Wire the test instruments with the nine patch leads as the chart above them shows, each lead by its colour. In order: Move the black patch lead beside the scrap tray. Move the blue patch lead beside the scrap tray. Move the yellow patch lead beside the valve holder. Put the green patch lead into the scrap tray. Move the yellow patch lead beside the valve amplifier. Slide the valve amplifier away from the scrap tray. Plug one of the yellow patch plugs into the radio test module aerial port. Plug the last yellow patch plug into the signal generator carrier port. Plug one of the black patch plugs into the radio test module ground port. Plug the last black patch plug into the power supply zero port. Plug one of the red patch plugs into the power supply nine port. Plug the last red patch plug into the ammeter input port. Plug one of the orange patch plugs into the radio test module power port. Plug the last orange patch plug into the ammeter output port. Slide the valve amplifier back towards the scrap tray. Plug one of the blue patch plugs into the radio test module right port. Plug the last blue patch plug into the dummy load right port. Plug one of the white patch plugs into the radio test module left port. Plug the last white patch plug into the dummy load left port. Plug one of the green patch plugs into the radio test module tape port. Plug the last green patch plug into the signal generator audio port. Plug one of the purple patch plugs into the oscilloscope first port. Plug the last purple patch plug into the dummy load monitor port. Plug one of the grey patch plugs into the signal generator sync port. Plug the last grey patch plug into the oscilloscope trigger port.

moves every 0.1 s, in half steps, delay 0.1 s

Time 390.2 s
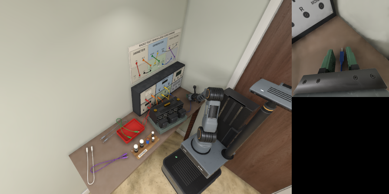C543 R617755533478554581597500526026e621664437

R500512500
R500512500
R500512500
R500512500
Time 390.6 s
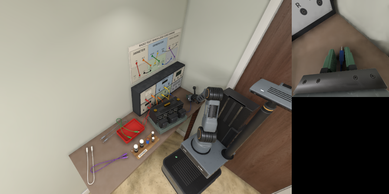C543 R616758533478554581597500526024e622665439

R500500500
hold
hold
hold
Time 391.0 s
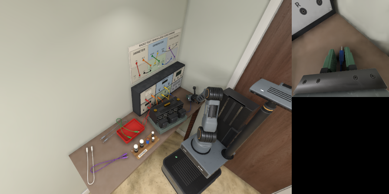C543 R616758533478554581597500526024e622665439

hold
hold
R500500500500500500475
hold
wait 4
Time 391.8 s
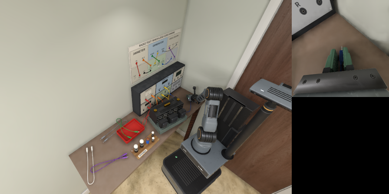C543 R616758533478554581597500526011e622665439

hold
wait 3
R502480489502500496500
R503454479503496491500
R490422485509488485500
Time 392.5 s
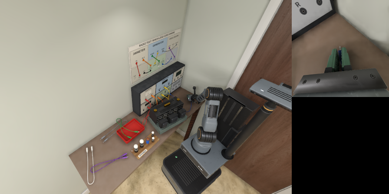C543 R617755532479554582597498526010e621663434

R471408507515478478500
R441434541517464472500
R419472570518454469500
R409504584515452468500
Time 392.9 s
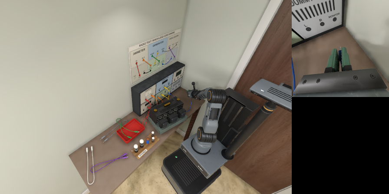C543 R611741534474550582590482539010e619660429

R416514577515456471500
R435520557512466478500
R457522540507476486500
R479514519
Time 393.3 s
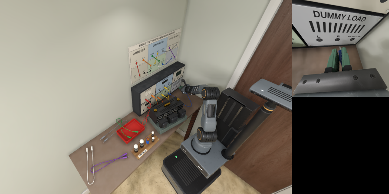C543 R594743549460549577569461561010e616667443

hold
R500500500500500500500
R500500500
hold
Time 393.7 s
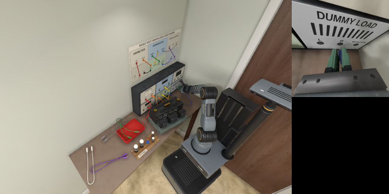C543 R592745552457550575564458564010e616669446

hold
R498500501499502503500
R498500504
R494500506498502501500
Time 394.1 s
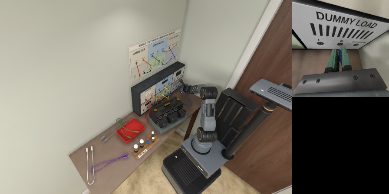C543 R591745552457549576565459564010e616669446

R493500507
R491500508
R493500507
R496500505
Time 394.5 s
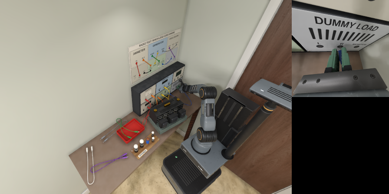C543 R590745553458550576565459564010e615670447

R497500502
hold
hold
R494500506
R488500510
